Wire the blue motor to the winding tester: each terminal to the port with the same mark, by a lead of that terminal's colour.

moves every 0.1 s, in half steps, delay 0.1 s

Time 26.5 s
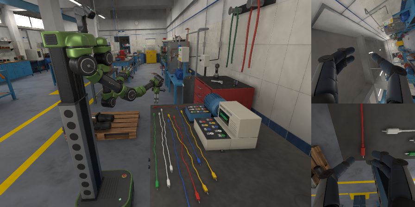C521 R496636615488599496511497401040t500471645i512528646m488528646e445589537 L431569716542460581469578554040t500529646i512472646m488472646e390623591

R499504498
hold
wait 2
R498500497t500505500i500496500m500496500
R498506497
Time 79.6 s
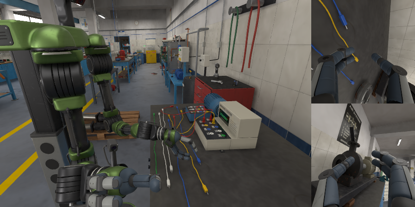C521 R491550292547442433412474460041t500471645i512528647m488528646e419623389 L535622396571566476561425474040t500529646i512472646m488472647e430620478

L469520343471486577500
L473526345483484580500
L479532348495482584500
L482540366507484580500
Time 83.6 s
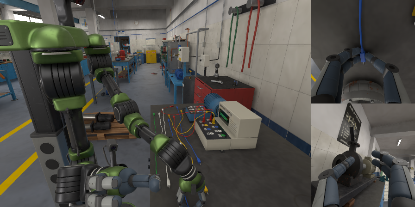C521 R491550292547442433412474460041t500471645i512528647m488528646e419623390 L527646353497599488600502494007t500511645i512486646m488488647e461580431

Lt500480490
hold
Lt500481490
hold
hold
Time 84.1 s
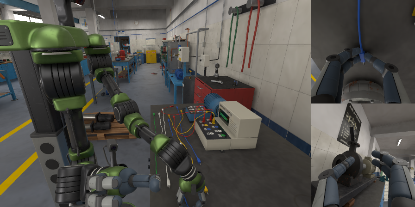C521 R491550292547442433412474460041t500471645i512528647m488528646e419623390 L527646353497599488600502494006t500510644i512486646m488488647e461580431

L498492501495502494500
L501480502492504486500
L503456508484506472500t500483492i500513495m500516493
L504432519478508457500t500487494i500510496m500513494
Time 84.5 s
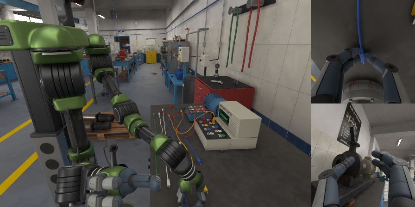C521 R491550292547442433412474460041t500471645i512528647m488528646e419623390 L527645353500599487600499493006t500510644i512486646m488488647e460582432

L507414540474510442500t500486493m500514494
L512402563473512430500t500484492i500512495m500516493
L522402586479514423500t500482491i500514494m500517492
L528408604489516418500t500481490i500515494m500518492
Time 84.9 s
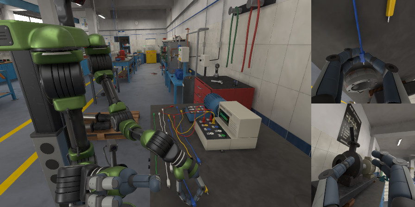C521 R491550292547442433412474460041t500471645i512528647m488528646e419623390 L530631359530591472594466490006t500510644i512486646m488488647e447604449

L536418618501514419500
L542430626511512419500
L547440632522508423500
L548448634532506426500
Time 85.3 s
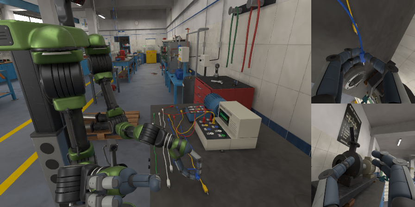C521 R491550292547442433412474460041t500471645i512528647m488528646e419623389 L537618376563571468570430483006t500510644i512486646m488488647e439615466

L552456636540504430500
L553462638548502434500
L556470638554500439500
L555476636560498443500
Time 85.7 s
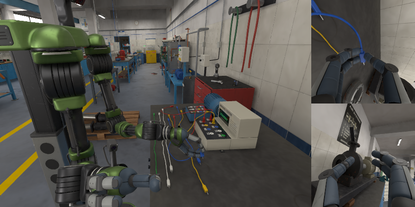C521 R491550292547442433412474460041t500471645i512528647m488528646e419623389 L546611398585548480540415464006t500510644i512486646m488488647e433620478

L552482629560498450500
L549486621560496457500t500486494i500511496m500514494
L548490617562496463500t500487494i500510496
L553494623568494467500
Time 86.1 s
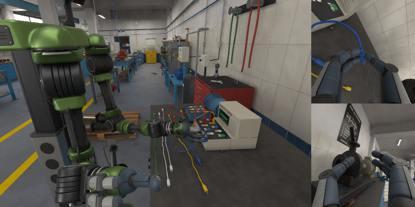C521 R491550292547442433412474460041t500471645i512528647m488528646e419623389 L555608418596528493518424438006t500510644i512486646m488488647e431621485

L557498630573494470500
L561506632576492475500
L564512632578490481500
L569520638580490487500
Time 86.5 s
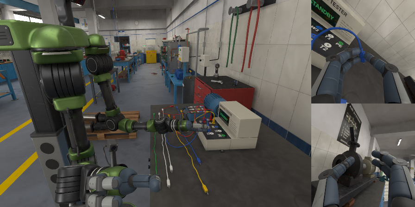C521 R491550292547442433412474460041t500471645i512528647m488528646e419623389 L565607439599512505510452413006t500510644i512486646m488488647e431622489

L575524643581490494500
L583530647580490503500
L588538644574488509500
L585542626560490513500t500485493i500512496m500515494
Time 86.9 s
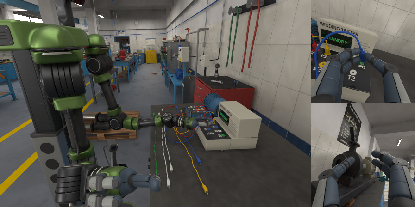C521 R491550292547442433412474460041t500471645i512528647m488528646e419623389 L577611461599504513514493401006t500510644i512486646m488488647e438620491

L575546599544492515500t500483492i500513495m500517493
L554538565526494515500t500481490i500515494m500518492
L536530538516496511500
L518516517508498507500
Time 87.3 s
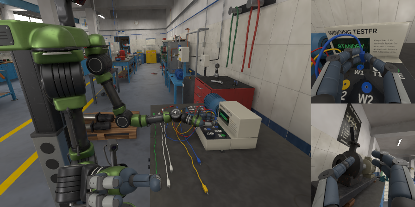C521 R491550292547442433412474460041t500471645i512528647m488528646e419623389 L589618476598507519517518403006t500510644i512486646m488488647e446618492

Lt500487494i500510496m500514494
hold
L500500503
hold
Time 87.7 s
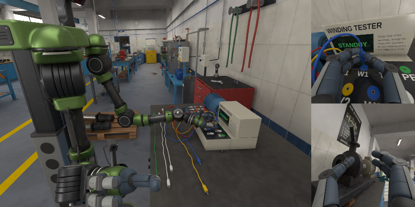C521 R491550292547442433412474460041t500471645i512528647m488528646e419623389 L591620477598509520517521404006t500510644i512486646m488488647e447617493

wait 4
L497498500
hold
L497500500
L497500500
hold
hold
hold
L497502502498500501500t500484493i500513495m500516493
L497506502t500483492m500517493
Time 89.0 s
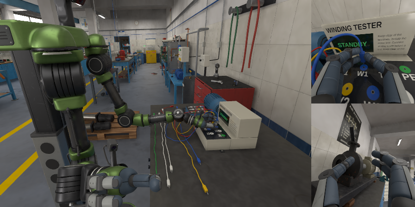C521 R491550292547442433412474460041t500471645i512528647m488528646e419623389 L591620477598509520517521404006t500510644i512486646m488488647e448617492

L497512502
L497516502500500503500
L497518502
L498516501
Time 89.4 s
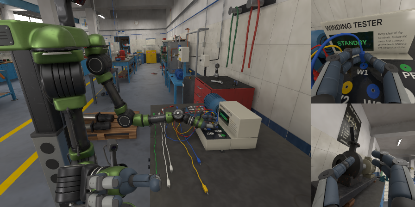C521 R491550292547442433412474460041t500471645i512528647m488528646e419623389 L591622477598510520517521404006t500510644i512486646m488488647e447617493

hold
L497506500
Lt500481490i500516493m500519491
Lt500479488i500518492m500521489
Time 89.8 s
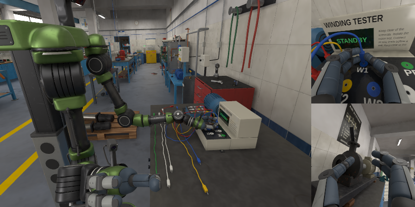C521 R491550292547442433412474460041t500471645i512528647m488528646e419623389 L591624478597511520517521404006t500510644i512486646m488488647e447617493

Lt500476486i500519491m500523488
Lm500523489
L497504500
L497512500
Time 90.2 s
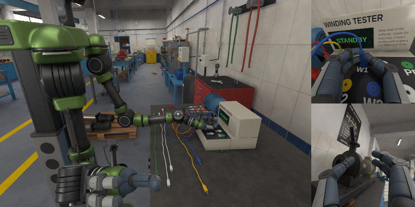C521 R491550292547442433412474460041t500471645i512528647m488528646e419623389 L591624477597511520517521404005t500509644i512486646m488488647e447617493

L497522500500502503500
L498528501501502504500
L498530501499500506500
L500530500499500506500
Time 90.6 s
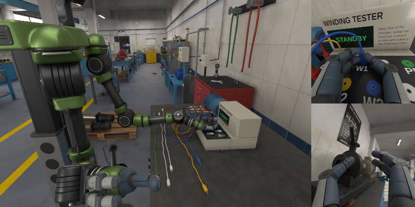C521 R490550292547442433412474460041t500471645i512528647m488528646e419623389 L591626478598511519517521404005t500509644i512486646m488488647e448617493

L499528498
L497528500
hold
L496516501498502501500
